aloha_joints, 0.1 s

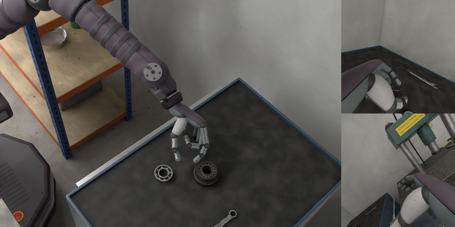R joints 47 -18 34 147 129 44 -75, 478 -89 188, 52 83 -22, 85 -51 7, 114, tips 15 -24 137, 21 109 141, 4 109 141, -13 110 136, -28 111 118. L joints 36 31 15 75 28 16 2, 742 490 69, 56 -55 -62, -70 -72 0, 17, tips 15 -18 140, 15 -66 140, 7 -35 80, -9 -32 70, -22 -32 62. Torso joints 509. Camera 1091 52 1048, -41 41 -81, 65 76 6
[0.634, 0.544, 0.258, 1.310, 0.491, 0.282, 0.030, 0.15, 0.015, -0.018, 0.140, 0.015, -0.066, 0.140, 0.007, -0.035, 0.080, -0.009, -0.032, 0.070, -0.022, -0.032, 0.062, 0.829, -0.322, 0.602, 2.562, 2.245, 0.767, -1.308, 1.00, 0.015, -0.024, 0.137, 0.021, 0.109, 0.141, 0.004, 0.109, 0.141, -0.013, 0.110, 0.136, -0.028, 0.111, 0.118, 0.509]

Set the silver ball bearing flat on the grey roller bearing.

[0.646, 0.525, 0.276, 1.347, 0.505, 0.271, 0.010, 0.21, 0.015, -0.010, 0.140, 0.015, -0.075, 0.140, 0.007, -0.035, 0.080, -0.009, -0.032, 0.070, -0.022, -0.032, 0.062, 0.829, -0.321, 0.602, 2.561, 2.245, 0.767, -1.308, 1.00, 0.015, -0.024, 0.137, 0.021, 0.109, 0.141, 0.004, 0.109, 0.141, -0.013, 0.110, 0.136, -0.028, 0.111, 0.118, 0.509]
